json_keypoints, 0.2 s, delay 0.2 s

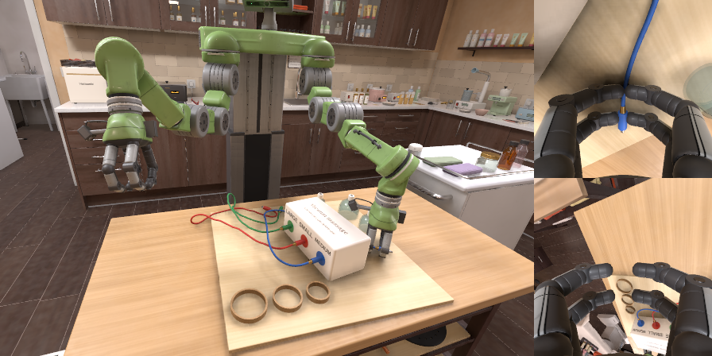R 634 -464 225, 40 2 -92, -89 24 -38, 21, tips 19 -18 130, 18 18 130, -18 18 131, -18 -18 131. L 692 111 8, 0 0 -100, -76 65 0, 0, tips 19 9 131, 18 -7 131, -18 -12 130, -18 12 130. Base. Camera 1151 -380 479, -86 31 -41, 32 95 5
{"right": {"points": [586.0, -466.3, 335.5, 651.8, -468.6, 233.2, 615.6, -458.8, 217.7], "thumb": [18.7, -18.2, 130.2], "index": [18.4, 18.4, 130.3], "middle": [-18.4, 18.1, 130.6], "ring": [-18.4, -18.0, 130.6]}, "left": {"points": [692.0, 110.6, 128.2, 684.5, 117.2, 8.2, 699.7, 104.2, 8.2], "thumb": [18.6, 8.9, 131.4], "index": [18.4, -6.7, 131.5], "middle": [-18.4, -11.6, 129.9], "ring": [-18.4, 11.9, 129.9]}, "base": [0.0, 0.0, 0.000]}

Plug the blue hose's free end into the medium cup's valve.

{"right": {"points": [586.1, -466.1, 335.5, 652.1, -468.6, 233.3, 615.6, -458.7, 217.6], "thumb": [18.4, -19.0, 130.6], "index": [18.4, 18.7, 130.3], "middle": [-18.4, 18.0, 130.6], "ring": [-18.4, -17.9, 130.6]}, "left": {"points": [691.5, 110.9, 127.2, 683.6, 118.0, 7.3, 699.1, 104.6, 7.2], "thumb": [18.7, -16.4, 108.9], "index": [18.4, 27.0, 97.1], "middle": [-18.4, 22.0, 99.5], "ring": [-18.4, -21.2, 99.7]}, "base": [-0.1, -0.1, 0.000]}
